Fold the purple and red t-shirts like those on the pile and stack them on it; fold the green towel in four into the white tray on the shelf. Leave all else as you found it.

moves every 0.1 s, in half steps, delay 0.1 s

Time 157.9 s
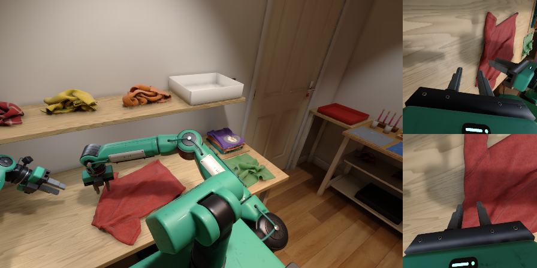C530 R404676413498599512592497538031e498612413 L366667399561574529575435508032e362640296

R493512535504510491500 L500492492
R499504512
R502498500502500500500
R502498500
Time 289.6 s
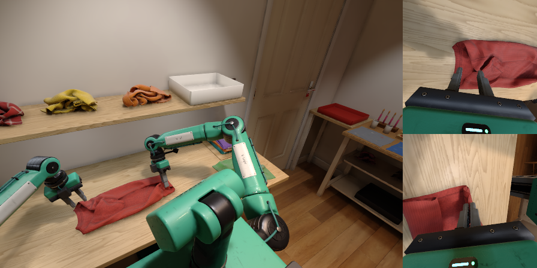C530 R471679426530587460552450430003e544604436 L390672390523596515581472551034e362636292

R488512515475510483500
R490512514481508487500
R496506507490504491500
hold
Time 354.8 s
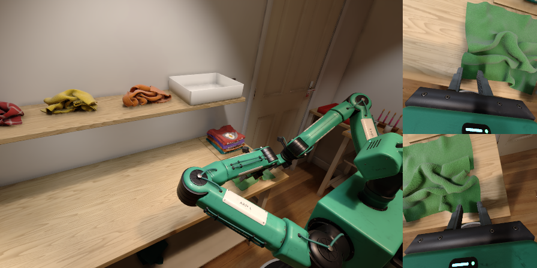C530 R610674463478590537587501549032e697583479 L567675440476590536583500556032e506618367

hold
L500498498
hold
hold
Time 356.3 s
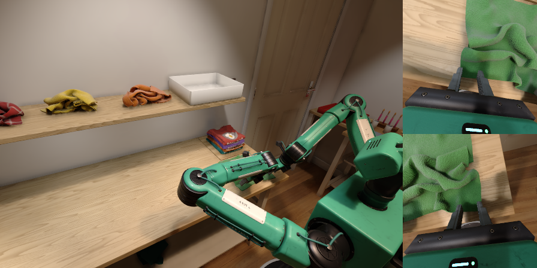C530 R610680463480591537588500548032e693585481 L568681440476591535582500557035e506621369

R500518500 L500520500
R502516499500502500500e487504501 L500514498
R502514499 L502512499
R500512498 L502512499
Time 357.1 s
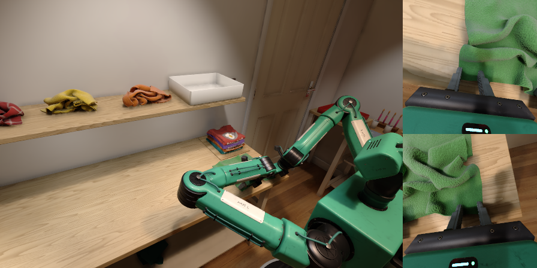C530 R610687463480591537588500547032e689588482 L568688440476591535583500556035e506625371

R502506500500500500500 L500506498500500500500
hold
hold
hold
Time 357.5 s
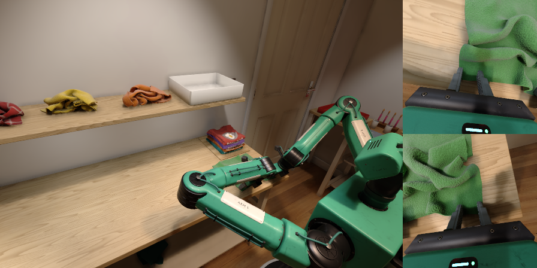C530 R610687463479591537588501547032e689588483 L568688440476590536583500556032e505625370

R502506500500500498495 L500506498498500500495
hold
hold
hold
R502506500500500500493 L500506498498500500493
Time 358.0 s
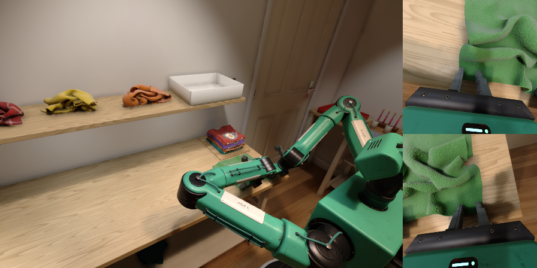C530 R610687463480590537588500547028e689588482 L568688440476590535583500556028e505625370

hold
hold
hold
R502506500499500498495 L500506500500500500495
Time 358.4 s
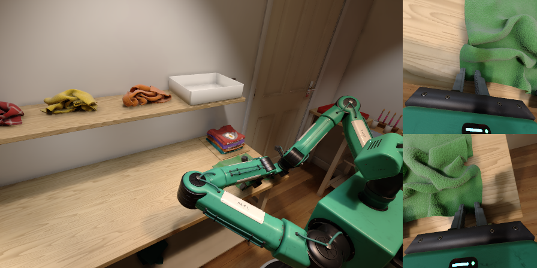C530 R610687463479590537588501548021e689588482 L568688440476590535583500556021e505625370

hold
hold
R502506500500500500500
R502506500500500500494 L499506498498500500494
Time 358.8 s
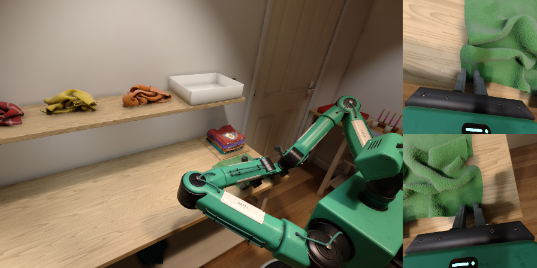C530 R610687463480591537588500548016e689588482 L568688440476590536583500556016e505625370

hold
hold
hold
R502506499500500498494 L500506500500500502495
R502506499500500498494 L500506500500500502495
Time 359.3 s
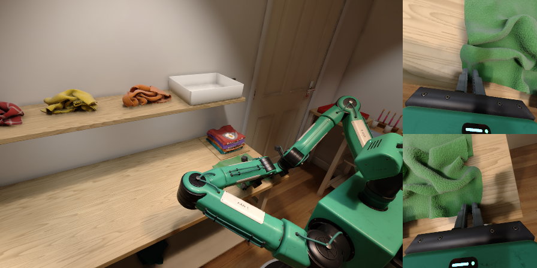C530 R610687463479590537588501548011e689588483 L568688440477591535583499556011e505625370

hold
hold
hold
R502506500498500500490 L499508498498500500490
hold
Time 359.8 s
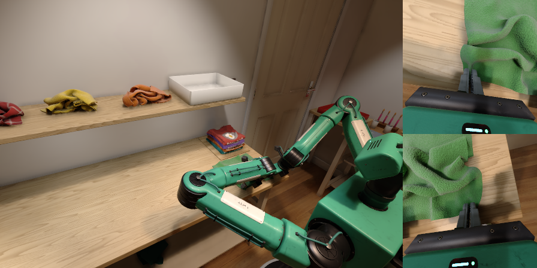C530 R610687463480590538588500548004e688588482 L568688440476590536583500556005e505625370

hold
L500506500
hold
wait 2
R501488502498500500500 L498488500499500498500
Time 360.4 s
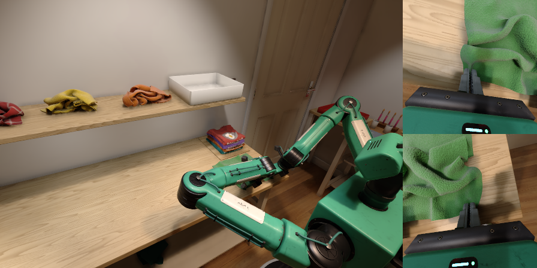C530 R610687463479591537588500548003e689588483 L568688440476591535583500556004e505625370

R498470508497498497500 L496470499497500497500e501480490
R495450511495496497500 L496452501495500497500
R495440513493496496500 L495440503493500496500
R494438515491496496500 L492436506493500496500
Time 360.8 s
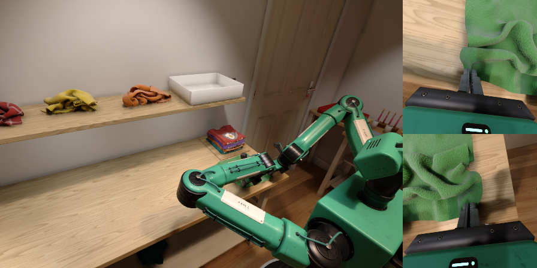C530 R609682465480592535587500549003e693586482 L567682441478592533583500556004e505622369

R491438518491496496500e529492493 L492436508491500496500
R491440520491496494500 L489440510491500494500
R489440518491496494500 L489440510491500494500
R489440518491496494500 L489440512491500494500e507476498
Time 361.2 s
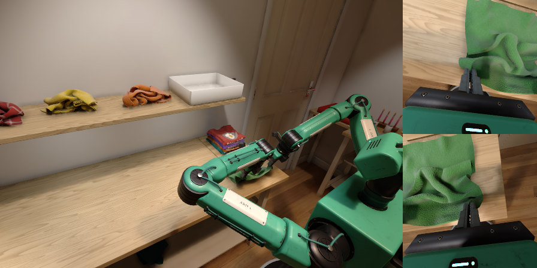C530 R607669469483594528585500552003e700585481 L565669442482594527583500556004e506617367

R489440520491496496500 L490440514491500496500
R491440520491496496500 L490438514493500496500
R491440518493498494500 L491438512493500496500
R490438516493498494500e494492492 L491438512493500494500
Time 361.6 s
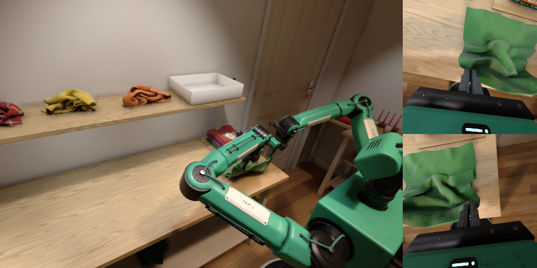C530 R605656473486597521584501555003e702585481 L563657445486597521583500556004e508612367

R490438514493498494500e492490492 L491438510493500494500
R490438514493498496500e489492493 L491438510493500496500
R492438515493498496500 L493438511493500496500
R493444513493498496500 L493444511493500496500
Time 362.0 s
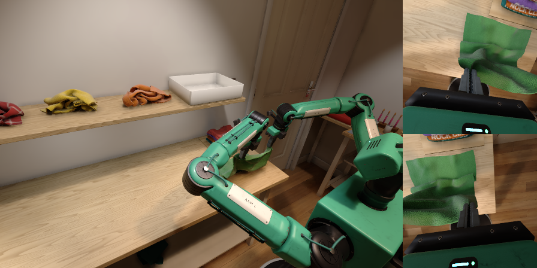C530 R603643476489598515583500556003e701583479 L560644448490598516583500556004e510607368

R494454509495500497500 L496454507495500497500
R495474503499500498500 L497474503
R500490500
L500498498500500500500
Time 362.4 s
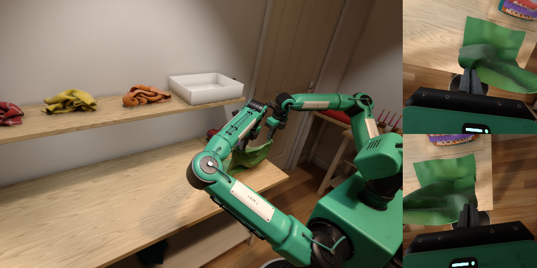C530 R602634478492599511583500556003e699582478 L559635450492599512583500556004e513604370

hold
hold
hold
hold
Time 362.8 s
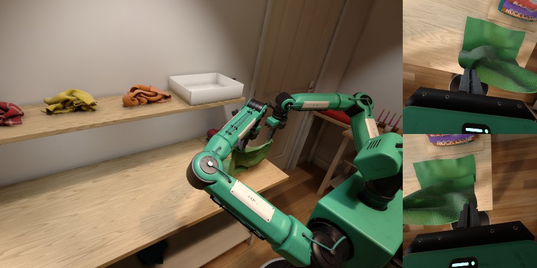C530 R602634479492599512583500556003e699582478 L559635450492599512583500556004e513604370

R500496498 L502496499e502492500
R500488498e496488499 L502488499e502484500
R500478498e496478499 L502476499e501478502
R502466499e498470501 L500468498e499472504
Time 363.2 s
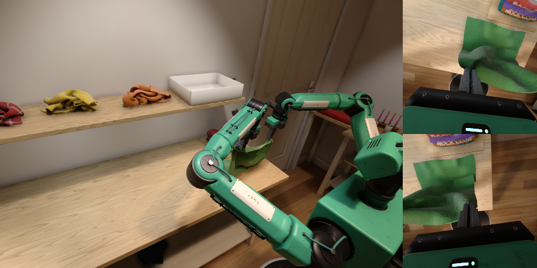C530 R601633479492599512583500556003e699580478 L559634450492599512583500556004e513602370

R502458499e497462503 L500460498e500462502
R500450498e496458501 L500450498e501456502
R500444498e496458499 L502442499e503454503
R500448498e496460501 L502448499e503458505
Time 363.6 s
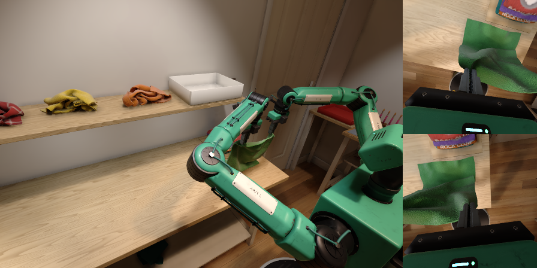C530 R602625479492599512583500556003e699572478 L559626450492599512583500556004e513595369

R502456499e497460503 L502456499e501460504
R502458499e497460503 L500458498e499460504
R502456499e498458501 L500456498e500458502
R502454499e496458501 L500454498e501458502
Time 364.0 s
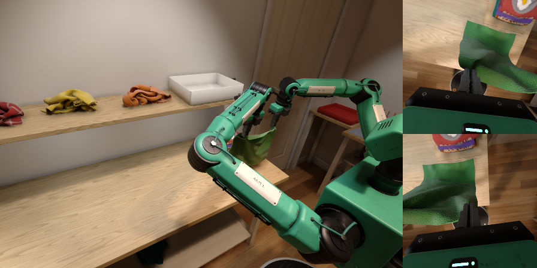C530 R602615479492599512583500556003e699563478 L559616450492599512583500556004e513585370

R500456498e496460501 L502456499e501460502
R500460498e495462503 L502458499e501462504
R500458498e495462503 L500456498e499460504
R502456499e497460503 L500456498e500460502
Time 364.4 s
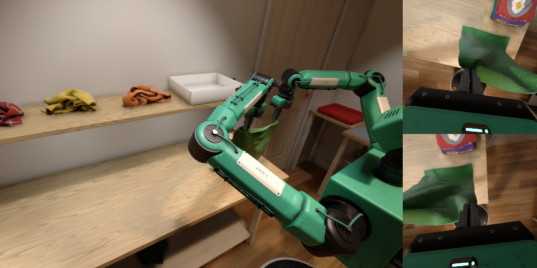C530 R601606479492599512583500556003e699554478 L559607450492599512583500556004e513576370

R503454497e498458501 L501456496e500458502
R503454497e496458501 L503454497e501458502
R500456498e495460503 L502456499e501460504
R500458498e495460503 L502458499e501460504
